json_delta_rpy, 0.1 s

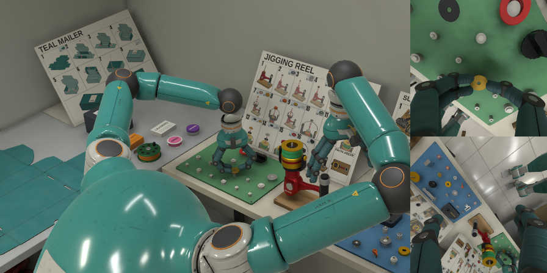R 482 -156 254, 1 0 -100, -90 43 0, 126, tips 0 -75 146, 12 74 147, -12 74 147. L 523 282 18, 0 0 -100, 79 -61 0, 19, tips 0 20 130, 12 -15 131, -12 -16 131. Base. Camera -536 -1011 1153, 51 69 -52, 77 -63 -8

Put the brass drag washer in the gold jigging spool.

{"left": {"position": {"x": 0.1, "y": -2.2, "z": 13.6}, "grip": 0.03}}
